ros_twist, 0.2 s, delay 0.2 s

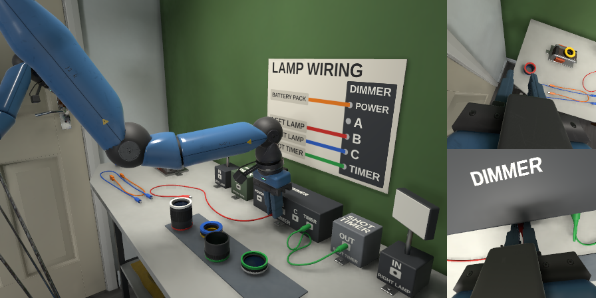R 504 -525 44, 14 -5 -99, -35 -94 0, 11. L 482 318 276, 70 -14 -70, -20 -98 0, 30. Base. Camera -183 -865 448, 77 57 -29, 59 -81 -2

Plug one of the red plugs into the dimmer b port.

right_twist: {linear: {x: 0.019, y: -0.006, z: 0.001}, angular: {x: 0.00, y: 0.00, z: 0.00}}
right_gripper: {position: 0.000}
left_twist: {linear: {x: 0.000, y: 0.000, z: 0.000}, angular: {x: 0.00, y: 0.00, z: 0.00}}
left_gripper: {position: 0.030}
cmd_vel: {linear: {x: -0.002, y: 0.000}, angular: {z: 0.00}}
